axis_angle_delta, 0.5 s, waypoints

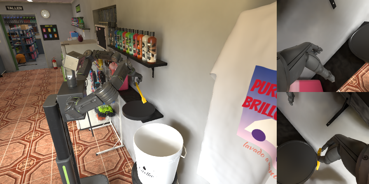R 517 -73 267, 7 5 -100, 91 41 9, 9, tips 13 22 105, 13 51 105, 5 37 58, -8 34 51, -18 33 47. L 505 211 240, 0 0 -100, -100 0 0, 81, tips 13 10 103, 18 -89 104, 3 -89 105, -11 -90 102, -24 -88 86. Camera 239 -1158 714, 23 88 -42, 97 -26 0

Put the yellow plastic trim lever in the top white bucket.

right position: -0.7 -20.5 2.4; rotation: 0.10 -0.06 -0.99 17.0; gripper: 0.0; thumb: 0.1 0.6 -0.1; index: 0.1 -0.5 -0.2; middle: 0.0 -0.1 0.0; ring: 0.0 0.0 0.0; little: 0.0 0.0 0.1
left position: 0.0 -0.1 0.0; rotation: 0.74 -0.66 0.15 0.1
